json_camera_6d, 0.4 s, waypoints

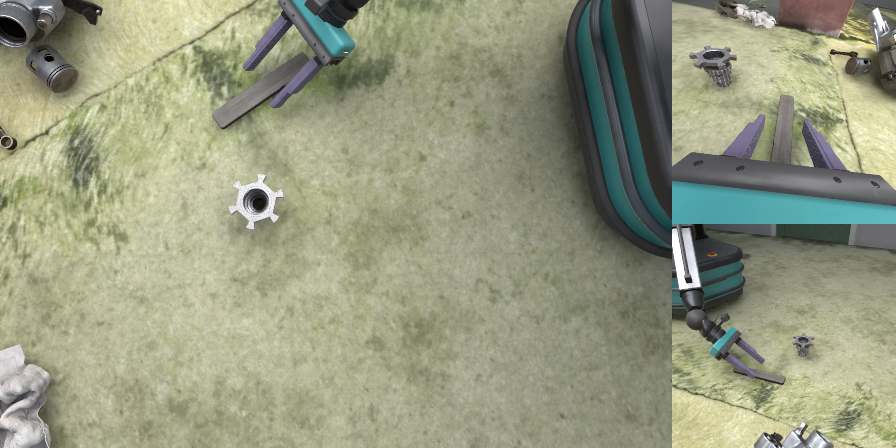R -123 -245 940, -66 52 54, -58 -81 7, 70. Camera 955, 0 -9 -100
{"arm": {"position": [-0.123, -0.245, 0.940], "rotation": [-0.475, 0.272, -0.837, -0.581, -0.811, 0.066], "gripper": 0.070}}

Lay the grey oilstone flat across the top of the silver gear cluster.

{"arm": {"position": [-0.131, -0.240, 0.958], "rotation": [-0.475, 0.271, -0.837, -0.580, -0.812, 0.067], "gripper": 0.070}}
